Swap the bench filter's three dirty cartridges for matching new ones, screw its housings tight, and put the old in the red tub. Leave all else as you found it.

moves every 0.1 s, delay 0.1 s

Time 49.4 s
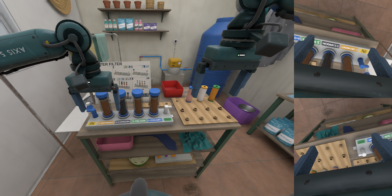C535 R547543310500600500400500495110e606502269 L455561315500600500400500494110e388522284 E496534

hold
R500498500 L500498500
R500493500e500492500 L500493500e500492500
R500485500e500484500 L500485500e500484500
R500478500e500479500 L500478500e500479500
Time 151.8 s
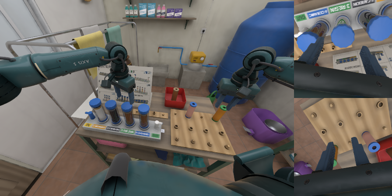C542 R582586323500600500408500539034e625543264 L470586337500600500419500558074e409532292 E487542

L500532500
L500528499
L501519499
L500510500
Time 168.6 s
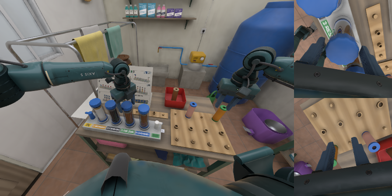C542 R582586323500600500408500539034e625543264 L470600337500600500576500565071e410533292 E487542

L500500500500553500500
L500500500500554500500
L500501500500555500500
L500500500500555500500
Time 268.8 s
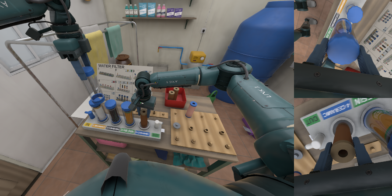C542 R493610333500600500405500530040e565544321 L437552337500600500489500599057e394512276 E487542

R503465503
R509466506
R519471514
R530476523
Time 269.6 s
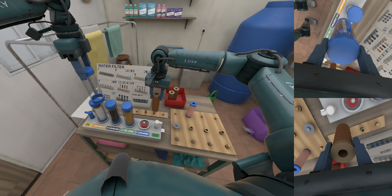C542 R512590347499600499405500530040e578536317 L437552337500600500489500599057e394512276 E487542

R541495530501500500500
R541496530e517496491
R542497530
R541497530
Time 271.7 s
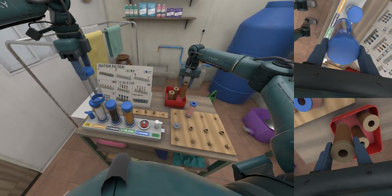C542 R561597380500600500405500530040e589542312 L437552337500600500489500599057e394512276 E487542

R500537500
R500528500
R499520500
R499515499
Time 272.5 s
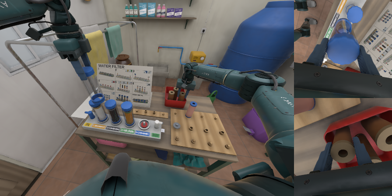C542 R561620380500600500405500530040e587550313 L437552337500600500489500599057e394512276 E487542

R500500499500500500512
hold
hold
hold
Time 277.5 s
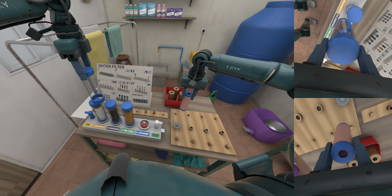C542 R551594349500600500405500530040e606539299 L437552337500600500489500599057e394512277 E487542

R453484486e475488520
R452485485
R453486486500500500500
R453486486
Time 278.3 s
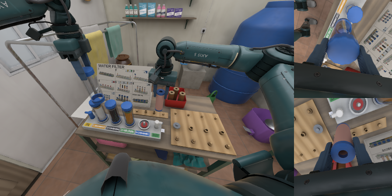C542 R511581338500600500405500530040e581532315 L437552337500600500489500599057e394512277 E487542

R462489489e467489508
R471492491
R485495495
hold
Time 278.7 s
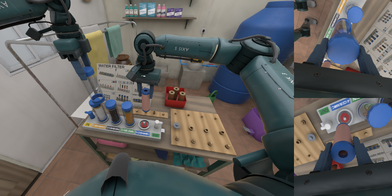C542 R495576334500600500405500530040e567528319 L437552337500600500489500599057e394512277 E487542

hold
R500500500
R500502500
R500515500
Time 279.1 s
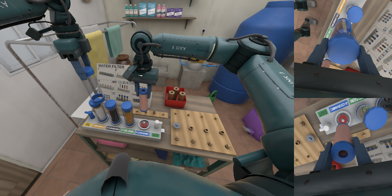C542 R493576333500600500405500530040e566527319 L437552337500600500489500599057e394512276 E487542

R501529501
R501540501
R501542501
R501541500
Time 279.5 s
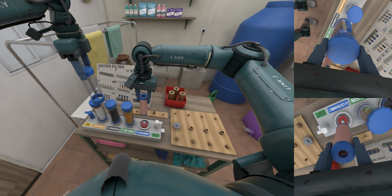C542 R493586334500600500405500530040e566533320 L437552337500600500489500599057e394512276 E487542

R500534500
R500528500
R500523500
R500519500
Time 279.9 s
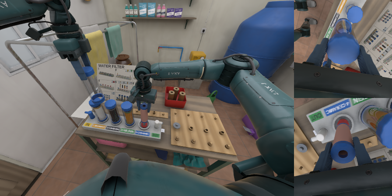C542 R494602334500600500405500530040e566540321 L437552337500600500489500599057e394512276 E487542

R500517500
R500516501
R501515501
R501508501
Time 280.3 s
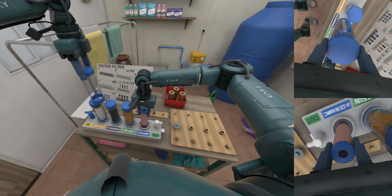C542 R494609334500600499405500530040e566544321 L437552337500600500489500599057e394512277 E487542

hold
hold
hold
R501504501500500500516
hold
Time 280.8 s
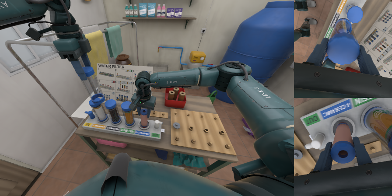C542 R493611334500600500405500530040e565545321 L437552337500600500489500599057e394512277 E487542

hold
R500499500
R500491500
R500479500e501486501
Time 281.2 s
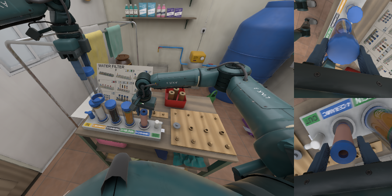C542 R494612334500600499405500530056e566546321 L437552337500600500489500599057e394512276 E487542

R501469500
R504465500
R513472499
R524484500
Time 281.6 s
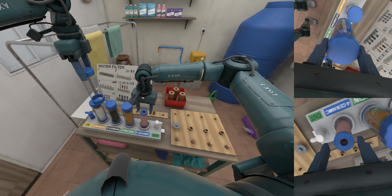C542 R494601334500600500405500530056e567540321 L437553337500600500489500599057e394512277 E487542

R535499500500500500478
R542511500
R545519500
R545523500
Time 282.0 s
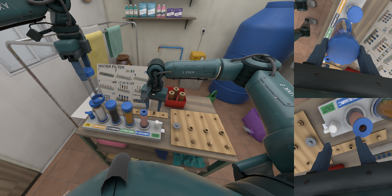C542 R508599334499600500405499530043e580539316 L437553337500600500489500599057e394512277 E487542

R543526499
R541527499
R542528500
R542527500
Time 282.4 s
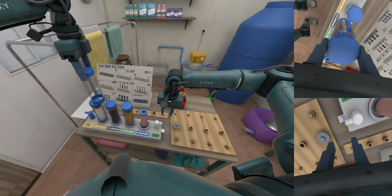C542 R526610333500600500405500530034e595544308 L437553337500600500489500599057e394512277 E487542

R537525499
R529520500
R518512500
R508505500
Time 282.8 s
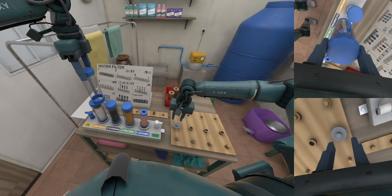C542 R540619333500600500405500530034e605548299 L437553337500600500489500599057e394512277 E487542

R502501500
hold
hold
R500512500e499499502
R499523500
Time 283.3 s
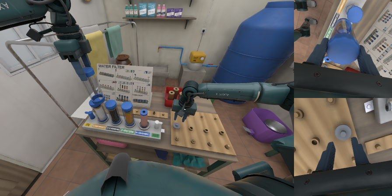C542 R544621333500600500405500530034e606548298 L437553337500600500489500599057e394512276 E487542

R499528500
R500526499
R500519499
R500512500
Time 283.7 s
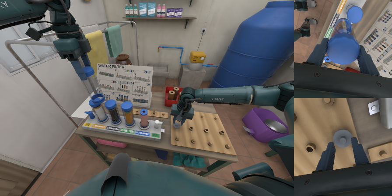C542 R544631333500600499405500530034e604550300 L437552337500600500489500599057e394512276 E487542

R500506500
hold
hold
R500500500500500500466
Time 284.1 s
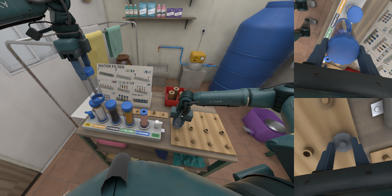C542 R544635333500600500405500530034e604551300 L437552337500600500489500599057e394512276 E487542

hold
hold
hold
hold
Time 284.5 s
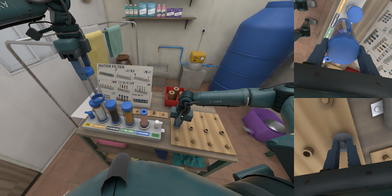C542 R544635333500600500405500530015e604551300 L437552337500600500489500599057e394512276 E487542

hold
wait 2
R500485500
R499469500
R490459501
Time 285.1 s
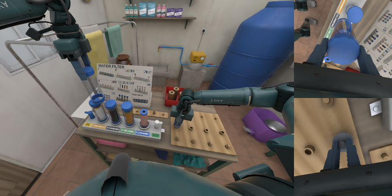C542 R544633333500600500405500530014e604551300 L437552337500600500489500599057e394512276 E487542

R479458503
R469459505
R462462505
R458465505e470485524 Le500500500
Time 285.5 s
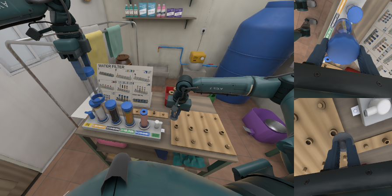C542 R534613334500600500405500530014e601545303 L437552337500600500489500599057e394512276 E487542

R456467505e467483523
R455469505
R455471505
R454471506
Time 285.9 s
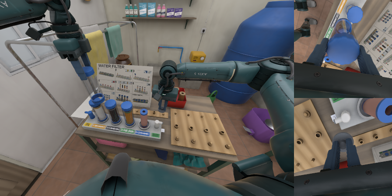C542 R515599337500600500405500530014e587539313 L437552337500600500489500599057e394512277 E487542

R455472506
R461477504
R471483503501500500500
R484491502
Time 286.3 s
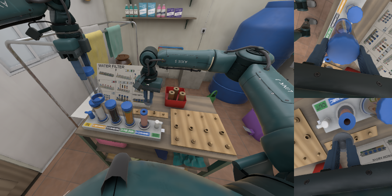C542 R499589339500600499405500530014e571534319 L437552337500600500489500599057e394512276 E487542

hold
hold
hold
R498507492
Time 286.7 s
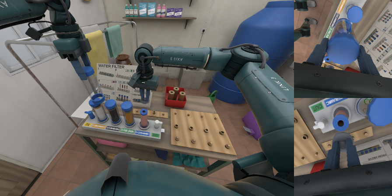C542 R495587339500600500405500530014e566533320 L437552337500600500489500599057e394512277 E487542

R496515485
R496519485
R496518489
R498517494
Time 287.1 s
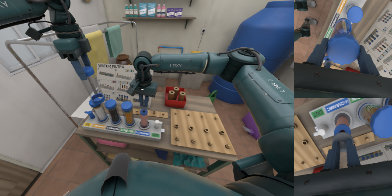C542 R494593335500600500405500530014e566535320 L437552337500600500489500599057e394512277 E487542

R500516498
R500515500
R500513500
R500508500
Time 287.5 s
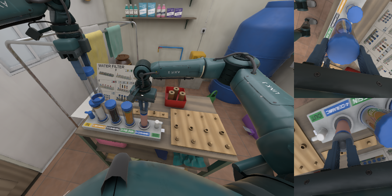C542 R493599334500600500405500530014e566539321 L437552337500600500489500599057e394512277 E487542

hold
hold
R500502500500500500516
hold
R500501500
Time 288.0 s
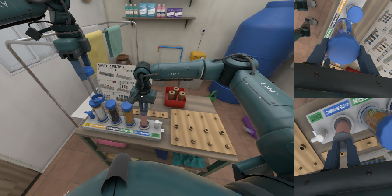C542 R493601334500600500405500530018e566540321 L437552337500600500489500599057e394512277 E487542

hold
R501492500
R501481500
R508474500 L507499499
